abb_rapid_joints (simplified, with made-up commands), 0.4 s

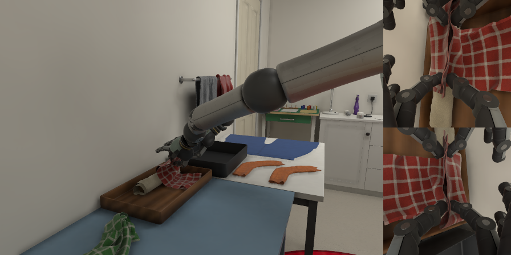R joints 69 28 -93 59 -21 0 104, 794 -114 117, 60 46 -66, 74 0 67, 0, tips 0 -8 146, 23 77 145, 0 9 149, -23 78 145. L joints 68 11 -92 49 -22 -7 108, 798 -21 111, 60 -45 -67, -75 0 -66, 0, tips 0 7 146, 23 -78 145, 0 -10 148, -23 -78 145. Torso joints 807. Camera 283 869 448, 43 -88 -19, -90 -44 0
T_ROB_R: MoveAbsJ [68.7,28.3,-92.7,59.0,-20.9,-0.2,104.4], v10, fine, tool0;
T_ROB_R: g_MoveTo 0.0;
T_ROB_R: Set_thumb [0.0,-8.4,146.0];
T_ROB_R: Set_index [23.0,77.3,145.3];
T_ROB_R: Set_middle [0.0,8.8,148.5];
T_ROB_R: Set_ring [-23.0,77.8,144.9];
T_ROB_L: MoveAbsJ [68.3,11.2,-92.3,48.8,-22.1,-7.2,107.5], v10, fine, tool0;
T_ROB_L: g_MoveTo 0.0;
T_ROB_L: Set_thumb [0.0,6.8,145.9];
T_ROB_L: Set_index [23.0,-78.1,145.1];
T_ROB_L: Set_middle [0.0,-10.5,147.7];
T_ROB_L: Set_ring [-23.0,-77.5,145.0];
Set_torso [807.3];

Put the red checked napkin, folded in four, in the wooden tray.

T_ROB_R: MoveAbsJ [67.8,27.9,-92.4,59.5,-24.8,-0.3,106.3], v80, fine, tool0;
T_ROB_R: Set_thumb [0.0,4.7,140.0];
T_ROB_R: Set_index [23.0,77.2,145.4];
T_ROB_R: Set_middle [0.0,-13.6,137.7];
T_ROB_R: Set_ring [-23.0,78.1,145.2];
T_ROB_L: MoveAbsJ [66.9,12.3,-91.4,50.4,-25.0,-7.0,108.8], v80, fine, tool0;
T_ROB_L: Set_thumb [0.0,-6.1,139.9];
T_ROB_L: Set_index [23.0,-77.7,145.2];
T_ROB_L: Set_middle [0.0,9.3,138.7];
T_ROB_L: Set_ring [-23.0,-77.6,144.9];
